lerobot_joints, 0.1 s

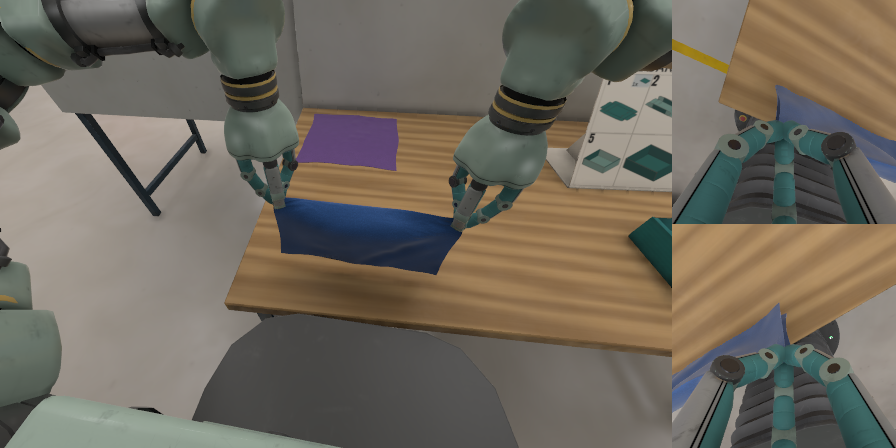R joints 115 36 -91 118 -103 113 17, 392 -136 989, 0 0 -100, -88 -47 0, 0, tips 0 -6 147, 5 4 148, -9 5 147. L joints 114 38 -90 118 -105 116 10, 398 153 989, 0 0 -100, 85 -53 0, 0, tips 0 5 147, 5 -4 148, -10 -5 147. Torso joints 245. Base. Head 9 49. Camera 103 12 1278, 65 10 -75, 15 -99 0
{"right_j1.pos": 114.8, "right_j2.pos": 36.1, "right_j3.pos": -90.7, "right_j4.pos": 117.9, "right_j5.pos": -102.9, "right_j6.pos": 113.3, "right_j7.pos": 17.0, "right_grip.pos": 0, "right_thumb_x.pos": 0.0, "right_thumb_y.pos": -6.1, "right_thumb_z.pos": 147.2, "right_index_x.pos": 4.6, "right_index_y.pos": 3.5, "right_index_z.pos": 148.0, "right_middle_x.pos": -9.3, "right_middle_y.pos": 5.3, "right_middle_z.pos": 147.4, "left_j1.pos": 114.1, "left_j2.pos": 38.4, "left_j3.pos": -90.1, "left_j4.pos": 117.6, "left_j5.pos": -104.9, "left_j6.pos": 115.6, "left_j7.pos": 9.9, "left_grip.pos": 0, "left_thumb_x.pos": 0.0, "left_thumb_y.pos": 5.3, "left_thumb_z.pos": 147.4, "left_index_x.pos": 4.6, "left_index_y.pos": -3.7, "left_index_z.pos": 148.3, "left_middle_x.pos": -10.0, "left_middle_y.pos": -5.4, "left_middle_z.pos": 147.4, "t1.pos": 245.1, "forward.pos": 0.0, "left.pos": 0.0, "turn_left.pos": 0.0, "pan.pos": 8.6, "tilt.pos": 48.7}

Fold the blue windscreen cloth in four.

{"right_j1.pos": 114.8, "right_j2.pos": 36.1, "right_j3.pos": -90.7, "right_j4.pos": 117.9, "right_j5.pos": -102.9, "right_j6.pos": 113.3, "right_j7.pos": 17.0, "right_grip.pos": 18, "right_thumb_x.pos": 0.0, "right_thumb_y.pos": 15.7, "right_thumb_z.pos": 133.7, "right_index_x.pos": -22.7, "right_index_y.pos": -12.9, "right_index_z.pos": 126.1, "right_middle_x.pos": 18.1, "right_middle_y.pos": -9.8, "right_middle_z.pos": 127.8, "left_j1.pos": 114.1, "left_j2.pos": 38.4, "left_j3.pos": -90.1, "left_j4.pos": 117.6, "left_j5.pos": -104.9, "left_j6.pos": 115.6, "left_j7.pos": 9.9, "left_grip.pos": 18, "left_thumb_x.pos": 0.0, "left_thumb_y.pos": -16.6, "left_thumb_z.pos": 133.5, "left_index_x.pos": -22.9, "left_index_y.pos": 13.3, "left_index_z.pos": 125.4, "left_middle_x.pos": 17.1, "left_middle_y.pos": 10.1, "left_middle_z.pos": 127.6, "t1.pos": 245.1, "forward.pos": 0.0, "left.pos": 0.1, "turn_left.pos": 0.0, "pan.pos": 8.7, "tilt.pos": 48.7}
